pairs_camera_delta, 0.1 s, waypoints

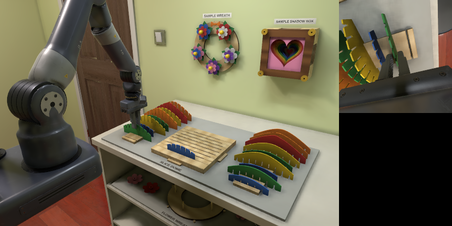R -145 51 1075, 4 92 38, -64 32 -70, 14. Base. Camera 518, -5 -92 -38

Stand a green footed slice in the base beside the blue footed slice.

position x=+0 y=+0 z=+0 rotation rx=-0.2 ry=+0.2 rz=-0.6 grip=-14 | base forward=+0 left=+0 turn_left=+0.0
